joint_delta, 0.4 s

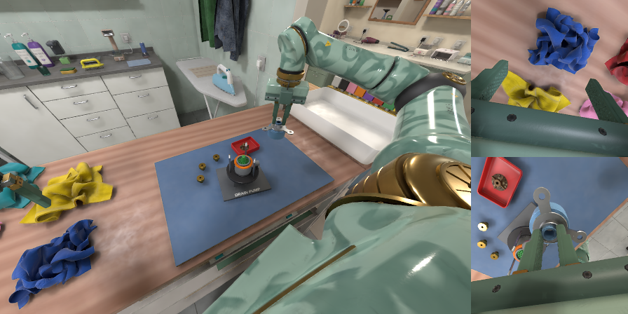R joints 106 85 -84 112 -131 129 34, 383 -447 232, 0 0 -100, -80 -60 0, 20. L joints 107 41 -95 91 134 -112 86, 525 222 206, 0 0 -100, 0 100 0, 110. Torso joints 330. Base. Head -40 46. Camera 131 -52 518, 54 -44 -72, -64 -77 0

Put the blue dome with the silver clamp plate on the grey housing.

R582393461557554515662480 L507500496501504501500500 T498
